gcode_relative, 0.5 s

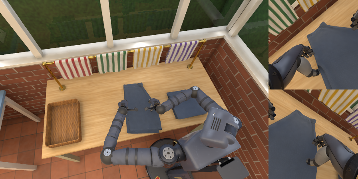R 476 88 66, 6 10 -99, 95 -31 2, 60, tips 15 9 124, 21 84 125, 4 85 125, -12 85 121, -27 87 109. L 541 287 67, -1 -11 -99, -95 31 -2, 60, tips 15 -9 124, 21 -84 125, 4 -84 125, -12 -85 122, -27 -87 109. Base. Camera 66 459 1273, 44 -22 -87, -39 -92 3

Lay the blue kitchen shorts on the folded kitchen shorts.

T1 G91 G1 X2.0 Y-4.5 Z-29.7 A-1.1 B0.6 C0.0 S60.6
T2 G91 G1 X-0.3 Y-13.7 Z-30.4 A1.6 B-0.3 C0.0 S60.3
